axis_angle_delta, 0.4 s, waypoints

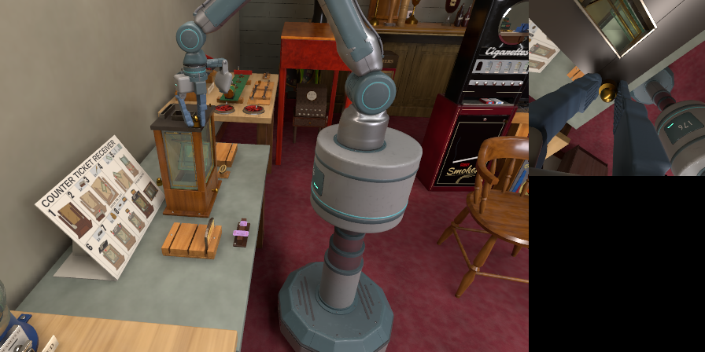R 558 -8 363, -1 0 -100, -90 -44 1, 23. Base. Camera 414 949 743, -6 -85 -52, -100 5 2

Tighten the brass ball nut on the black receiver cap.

position: 0.0 1.0 0.0; rotation: 0.00 -0.01 -1.00 48.1; gripper: 0.0
base: 0.0 0.0 0.0
